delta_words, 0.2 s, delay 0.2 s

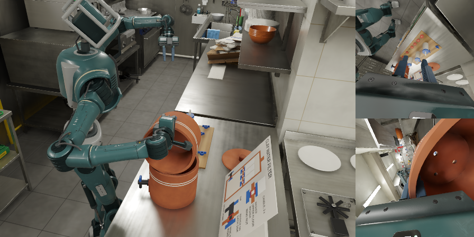R 8 551 910, 23 12 97, -3 99 -11, 9. L -28 542 1570, 6 92 -38, 98 2 19, 36. Base. Camera 919, 2 51 86, 100 -4 0

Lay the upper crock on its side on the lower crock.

R left 1 down 9 near 2 tipaway 1 close 9 L near 1 B500500500
